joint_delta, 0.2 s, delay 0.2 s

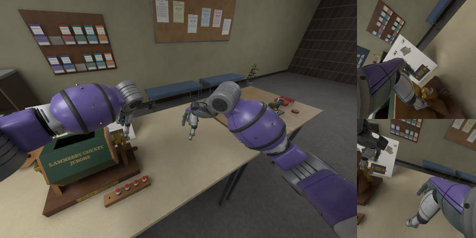R joints 68 41 -29 115 -132 88 -133, 532 -155 1021, 0 26 -97, 100 2 0, 48, tips 15 4 125, 15 91 125, 6 44 74, -10 41 66. L joints 111 18 -88 76 46 -93 66, 632 106 1001, -8 29 -95, -96 -27 0, 49, tips 15 -3 124, 15 -90 126, 6 -43 74, -10 -40 66. Torso joints 447. Base. Head -15 35. Camera 165 -22 1349, 79 -21 -57, -25 -97 0

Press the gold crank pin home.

R500500500500500500500499t500500500i500500500m500500500r500500499 L490520521492500546500501t500500500i500499500m500500500r500500499 B500500500
